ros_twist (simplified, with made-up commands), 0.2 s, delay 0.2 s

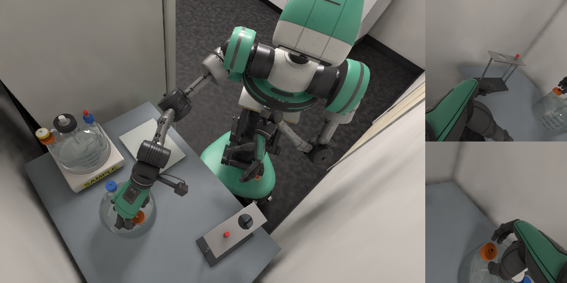R 681 -329 190, 0 -1 -100, 94 -33 0, 41, tips 9 19 124, 25 74 125, 7 76 125, -9 40 60, -21 39 54. L 410 -92 151, 53 -70 -48, -76 -64 9, 96, tips 15 12 123, 21 -106 124, 4 -106 125, -13 -107 122, -28 -104 102. Base. Camera 810 -165 893, -53 -3 -85, -27 95 13

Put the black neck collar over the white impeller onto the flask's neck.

right_twist: {linear: {x: -0.242, y: -0.070, z: -0.023}, angular: {x: -0.01, y: -0.01, z: 0.43}}
right_gripper: {position: 0.068}
right_thumb: {thumb_x: 0.000, thumb_y: 0.000, thumb_z: 0.000}
right_index: {index_x: 0.000, index_y: 0.000, index_z: 0.000}
right_middle: {middle_x: 0.000, middle_y: 0.000, middle_z: 0.000}
right_ring: {ring_x: -0.005, ring_y: 0.000, ring_z: 0.006}
right_little: {little_x: -0.001, little_y: 0.000, little_z: 0.006}
left_twist: {linear: {x: 0.000, y: 0.000, z: 0.000}, angular: {x: 0.00, y: 0.00, z: 0.00}}
left_gripper: {position: 0.096}
left_thumb: {thumb_x: 0.000, thumb_y: 0.000, thumb_z: 0.000}
left_index: {index_x: 0.000, index_y: 0.000, index_z: 0.000}
left_middle: {middle_x: 0.000, middle_y: 0.000, middle_z: 0.000}
left_ring: {ring_x: 0.000, ring_y: 0.000, ring_z: 0.000}
left_little: {little_x: 0.000, little_y: 0.000, little_z: 0.000}
cmd_vel: {linear: {x: 0.000, y: 0.000}, angular: {z: 0.00}}
